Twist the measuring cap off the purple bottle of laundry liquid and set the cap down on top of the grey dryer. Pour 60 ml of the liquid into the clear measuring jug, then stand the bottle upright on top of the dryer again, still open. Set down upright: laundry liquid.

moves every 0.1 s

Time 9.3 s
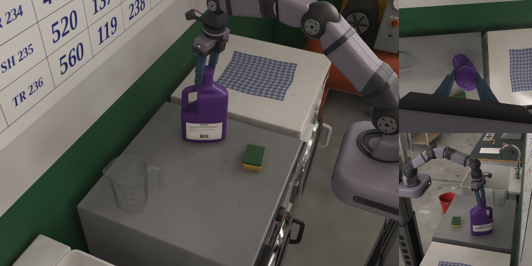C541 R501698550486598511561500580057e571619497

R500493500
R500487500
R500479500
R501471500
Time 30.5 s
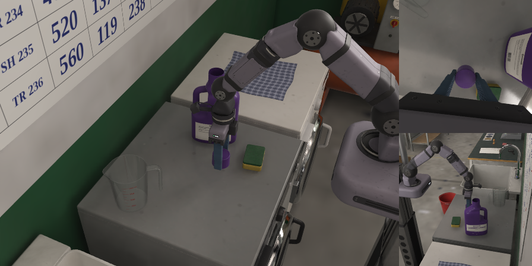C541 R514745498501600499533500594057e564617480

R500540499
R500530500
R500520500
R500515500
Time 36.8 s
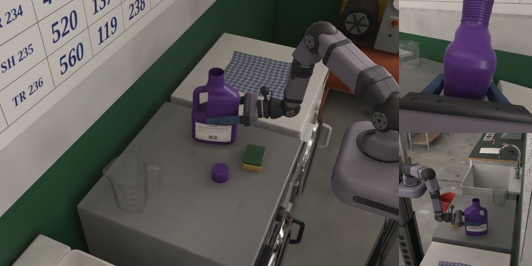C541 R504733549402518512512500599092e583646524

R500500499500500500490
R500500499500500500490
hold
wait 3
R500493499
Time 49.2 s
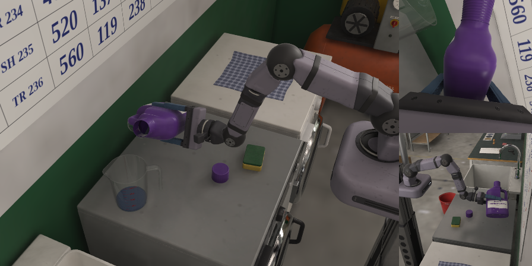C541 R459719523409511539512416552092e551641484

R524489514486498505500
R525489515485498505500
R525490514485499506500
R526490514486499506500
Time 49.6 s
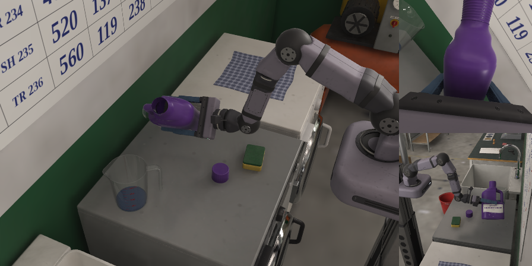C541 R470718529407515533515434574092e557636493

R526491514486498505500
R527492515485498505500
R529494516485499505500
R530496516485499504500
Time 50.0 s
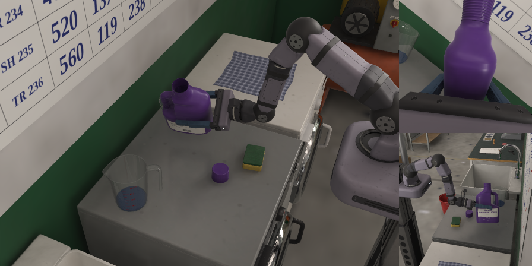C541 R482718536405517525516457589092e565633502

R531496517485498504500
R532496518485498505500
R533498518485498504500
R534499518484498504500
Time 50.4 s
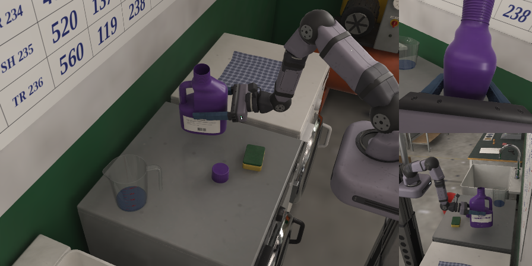C541 R495720544403519516513482598092e576633513

R532500517485498504500
R524510513489499503500
R516520508493500503500
R507520503497500502500
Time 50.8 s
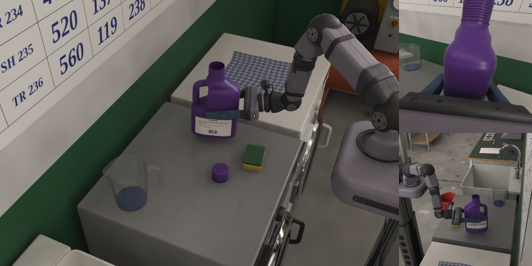C541 R505728549402518512511498599092e584640522

R502514500499500501500
R501507499
R502505498
R502500499
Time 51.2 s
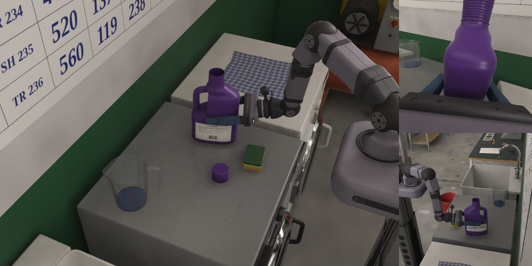C541 R504733549402518511512499599092e583646524

hold
hold
R501498499499500501536
R501495499
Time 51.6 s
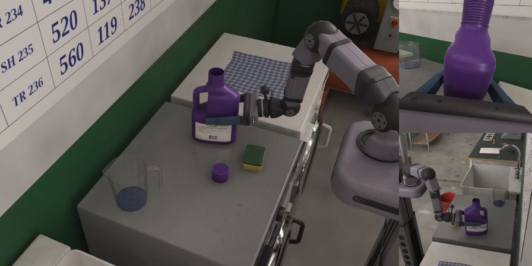C541 R504731549402517511512500599121e583646524

hold
hold
R500502500
hold
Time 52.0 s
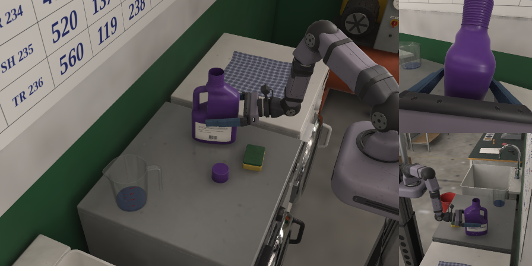C541 R504731549402517511512500599128e583645524

hold
hold
hold
R500502500
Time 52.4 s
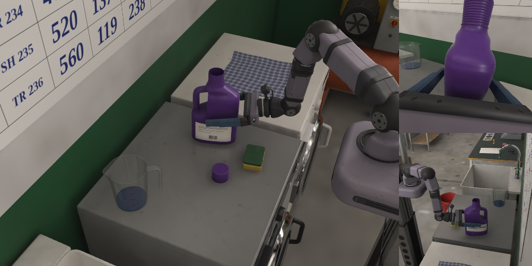C541 R505731549402517511512500599128e583645524

R500504500
R499504500
hold
hold
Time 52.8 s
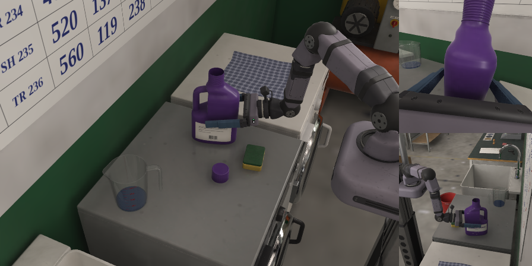C541 R504733549402517511512500599128e583647524

hold
R508501499
R517502498
R527498497500500499500
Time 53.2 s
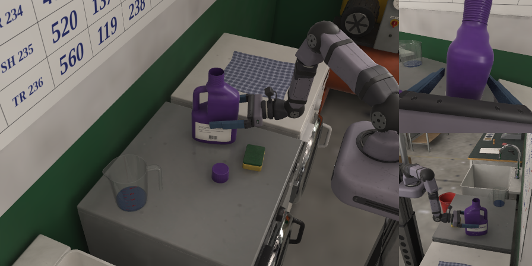C541 R509733548402517511512500599128e585647525

R533492496500500497500
R537485496499500493500
R538481495499499489500
R538479495498499487500
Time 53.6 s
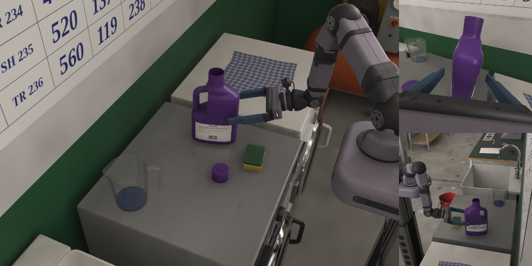C541 R526726547405529511512500599128e596634525

R537479495498500487500
R532482495499500488500
R526486497499499490500
R518490498499499493500
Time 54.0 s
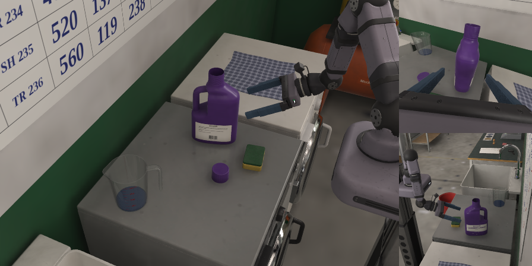C541 R539719545411544511512499599128e606616516

R511493499499500496500
R505496500499500498500
R501499500
hold
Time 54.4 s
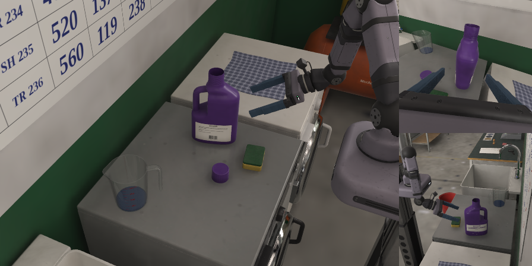C541 R541718545412547510512500599128e608612513

hold
hold
hold
hold
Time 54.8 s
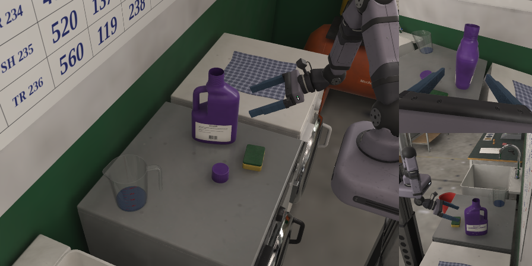C541 R541718545412547510512500599128e608612513

hold
hold
hold
hold
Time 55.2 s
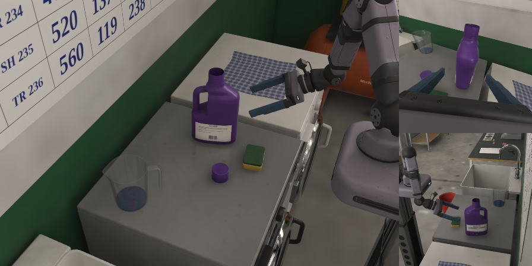C541 R541718545412547510512500599128e608612513

hold
hold
hold
hold
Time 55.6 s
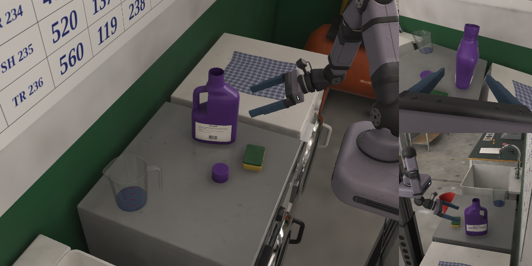C541 R541718545412547510512500599128e608612513

hold
hold
hold
hold
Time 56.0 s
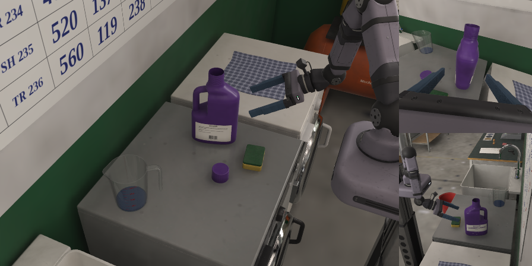C541 R541718545412547510512500599128e608612513

done
